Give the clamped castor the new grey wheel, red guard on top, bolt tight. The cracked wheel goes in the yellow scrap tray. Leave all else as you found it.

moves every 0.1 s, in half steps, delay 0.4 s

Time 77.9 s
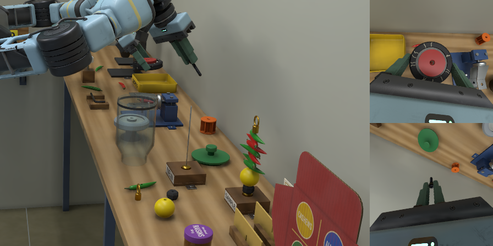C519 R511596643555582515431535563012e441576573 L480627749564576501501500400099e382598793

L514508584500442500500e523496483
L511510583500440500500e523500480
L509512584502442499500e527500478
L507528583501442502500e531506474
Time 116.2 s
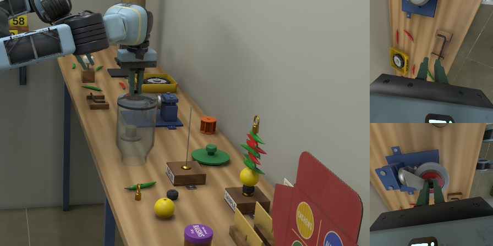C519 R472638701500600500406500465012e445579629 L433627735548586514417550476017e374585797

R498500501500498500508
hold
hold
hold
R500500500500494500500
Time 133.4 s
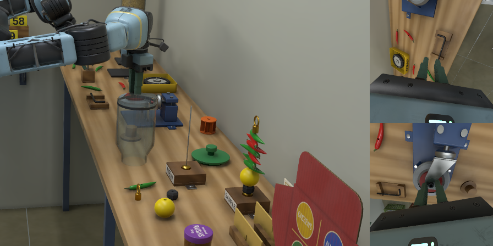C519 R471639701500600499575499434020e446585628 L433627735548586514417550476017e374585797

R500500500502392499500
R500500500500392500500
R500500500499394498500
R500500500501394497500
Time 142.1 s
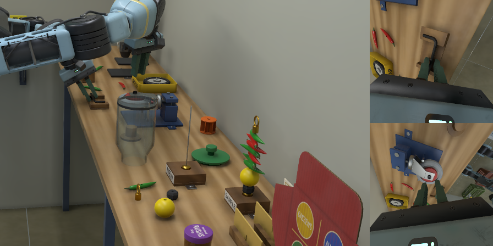C519 R473619695488597522421504439020e447577614 L438655736549586513417550476006e374617796

R503490496503516505500
hold
hold
R503502501500500500500
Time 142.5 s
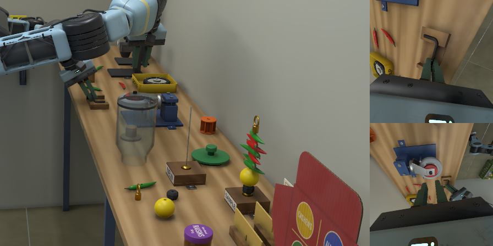C519 R475614693488594532407500464020e447575607 L438655736549586513417551476005e374617796

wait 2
L502474499497498504500
L504446495494494506500
L507442487485486506500
L509456479477480508500
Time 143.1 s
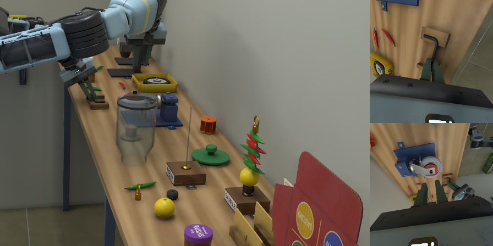C519 R475614693488594532406500465020e447574606 L438655736549586513417551476005e374617796

L512466475472476511500
L513472470467472514500
L518470463461466517500e525494484
L522466456455462518500
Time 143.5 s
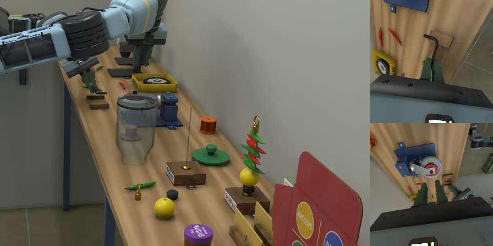C519 R475614693488594532406500465020e447574606 L439646734544589510417545466005e378613795

L522462453451460518500
R500500500 L523462455450458521500
L525460454450458521500
L525460454452458520500
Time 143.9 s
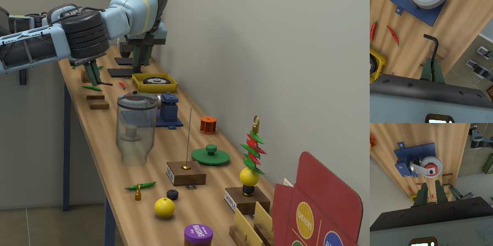C519 R475614693488594532406500465020e447574606 L443638725532594490427518434005e384612791

L525460454449458519500
L525464454449458519500
L528472455452458520500
L530478454452458520500
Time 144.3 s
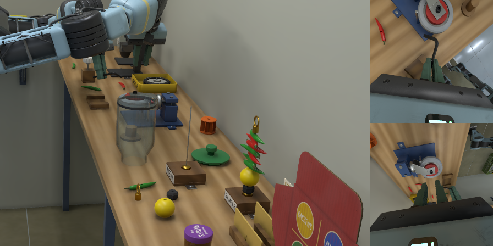C519 R475614693488594532406500465020e447574606 L447630716524591467448483416005e388614787

L530490454452458520500
L531500456451460518500
L530510459454462516500
L526514465459466516500
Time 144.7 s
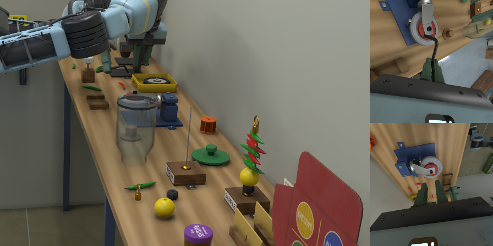C519 R475614693488594532406500465020e447574606 L453623706526578443481446418005e389620784

L521514472467472514500
L514510481478480510500
L508504489489490504500
hold
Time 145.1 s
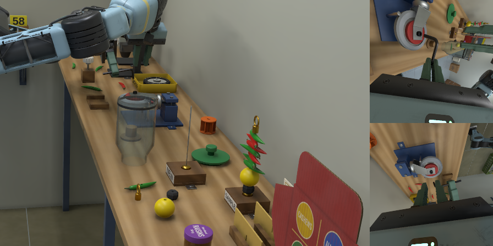C519 R475614693488594532406500465020e447574606 L459624697536558427512420442005e387630781

hold
hold
hold
L500504500
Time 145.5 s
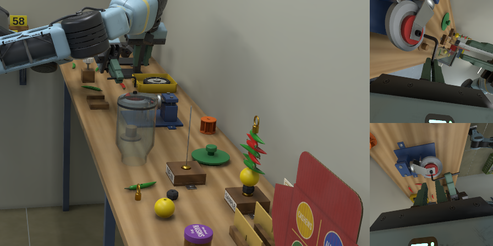C519 R475614693488594532406500465020e447574606 L462626693541550424523413456005e386634779

L501510497503498501500
L502516499
L500514500
L499514498503500501500
L496510502502506499500
L496506505500512500500
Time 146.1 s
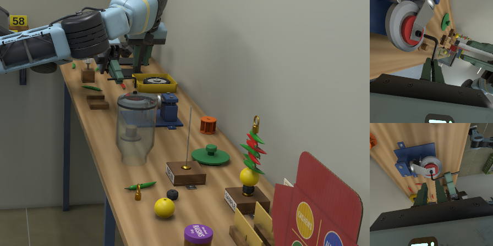C519 R475614693488594532406500465020e447574606 L462627693542551425524414455005e386635779

L497506506500514500500
L498506508501516502500
L495506507501516502500
L495504507501514502500
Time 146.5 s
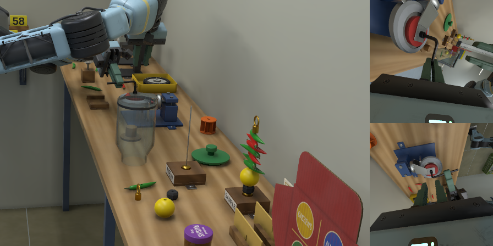C519 R475614693488594532406500465020e447574606 L462629693540551424522414454005e386635779

L500502500501502502500
L503504494501490502500
L505502493499484503500
L506502494499484503500
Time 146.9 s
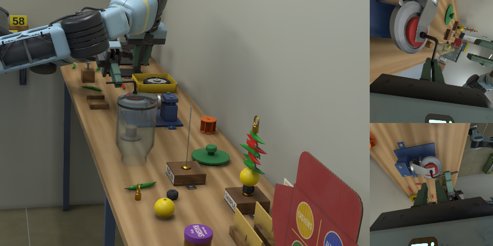C519 R475614693488594532406500465020e447574606 L461630695530551419515414451005e386635779

L506504494499484503500
L506506494501484502500
L506506494501484502500
L505506497499486503500
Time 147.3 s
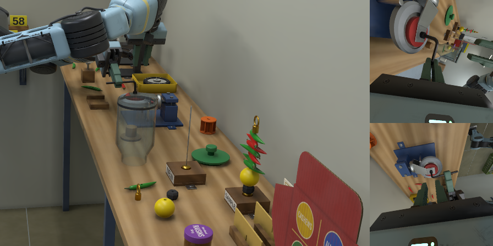C519 R475614693488594532406500465020e447574606 L461629693537551423520414453005e386635779

L500504500499496503500
L497504504499508503500
L496504505499514503500
L496504505499516503500
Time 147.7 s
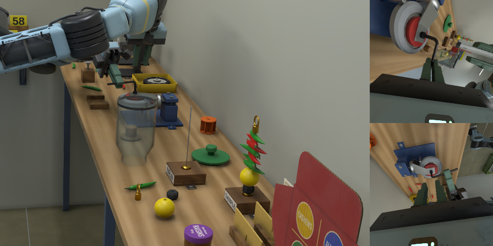C519 R475614693488594532406500465020e447574606 L462630692545551427525414455005e386636779

L497504506501516502500
L499502507501516502500
L499502507501514502500
L499502507501510502500
